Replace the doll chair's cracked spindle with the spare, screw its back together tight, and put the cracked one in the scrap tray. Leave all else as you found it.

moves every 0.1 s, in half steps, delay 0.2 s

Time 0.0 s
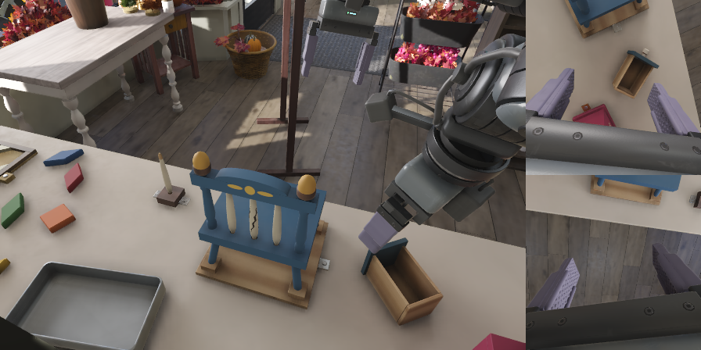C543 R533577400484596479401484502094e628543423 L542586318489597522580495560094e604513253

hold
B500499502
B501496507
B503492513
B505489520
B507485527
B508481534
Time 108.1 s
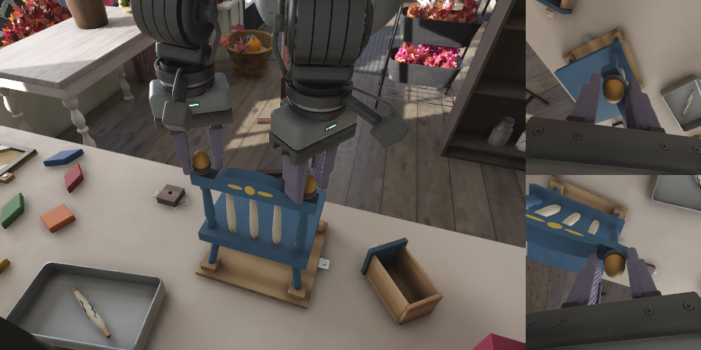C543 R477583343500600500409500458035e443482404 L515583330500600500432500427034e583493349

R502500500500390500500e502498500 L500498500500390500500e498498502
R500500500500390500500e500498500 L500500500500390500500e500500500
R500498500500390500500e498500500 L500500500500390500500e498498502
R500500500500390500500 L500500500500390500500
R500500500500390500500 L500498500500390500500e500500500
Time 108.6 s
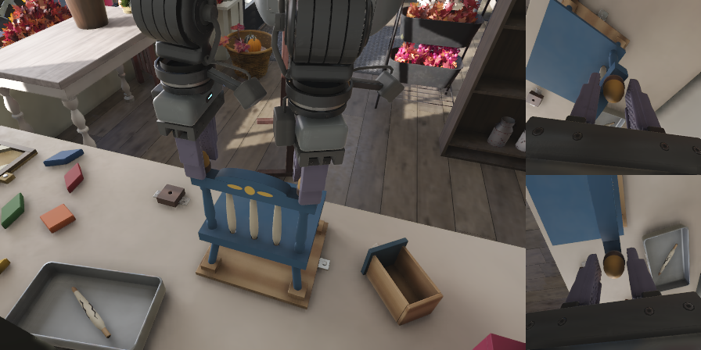C543 R477582343500600500490500400035e443482404 L514583330500600500529500404034e583492350

R500498500500390500500e518480505 L500500500502390500500e500498500
R500500500500398500500 L500500500502398500500
R500500500500436500500 L500500500500436500500
R500500500500478500500
hold
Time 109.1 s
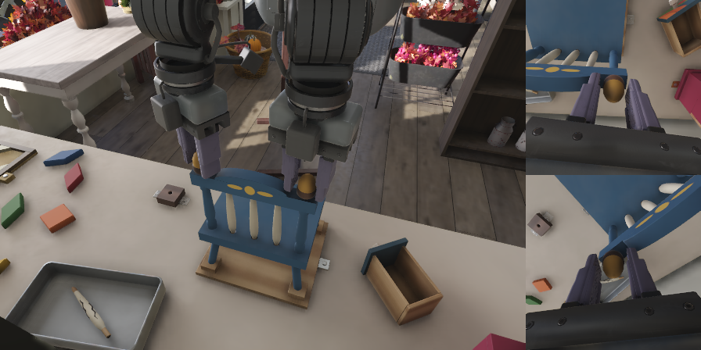C543 R477582343500600500572500430035e447477406 L514582330500600500593500463034e584494348

R500500500500500500465 L500500500500500500466
hold
hold
hold
hold
hold
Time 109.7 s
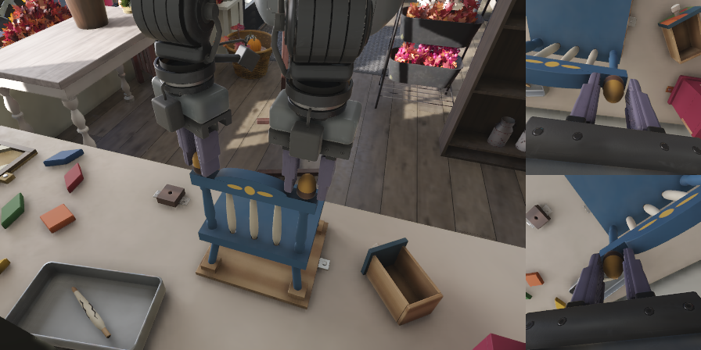C543 R477582343500600500573500432027e448477406 L514582330500600500593500464033e584494348

R500500500500508500500 L500500500500508500500
R500500500500546500500 L500500500500546500500
R500500500500588500500 L500500500500588500500e495480510
R500500500500606500500 L500500500500606500500
R500500500500610500500 L500500500500610500500e493474514
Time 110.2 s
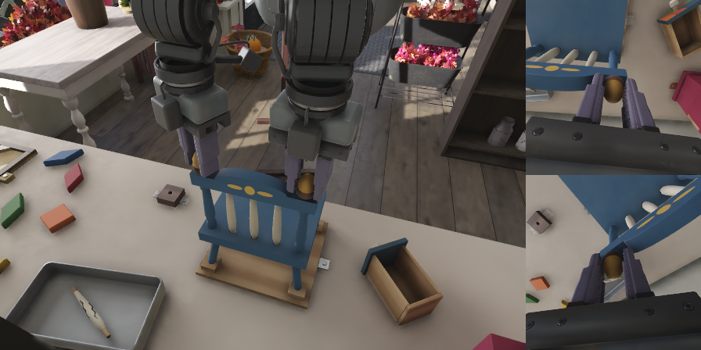C543 R477582343500600500554500416027e445480405 L515582330500600500582500443026e583492349

R500500500500610498500 L498500500500610500500
R500500500500610498500 L498500500500610500500e491474515
R500500500500610500500 L498500500500610500500
R500500502500610500500 L498500500500610500500e491474517
R500500502500610500500 L498500500500610500500
